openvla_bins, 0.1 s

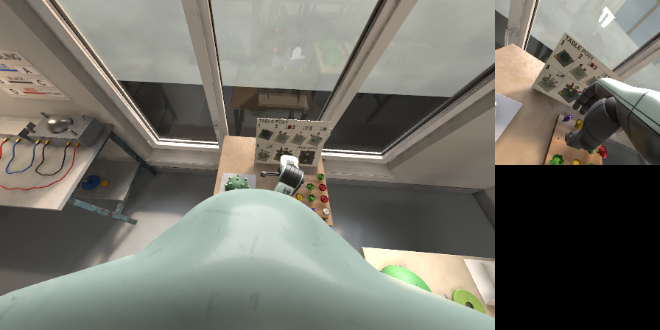R 176 40 830, 5 48 88, 27 -85 45, 50, tips 19 22 149, 31 91 150, 8 91 150, -13 48 79. Base. Camera 943, 0 -49 -87

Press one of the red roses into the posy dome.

143 132 134 127 122 116 117 128 128 128 128 128 128 128 128 128 128 128 128 128 128 128
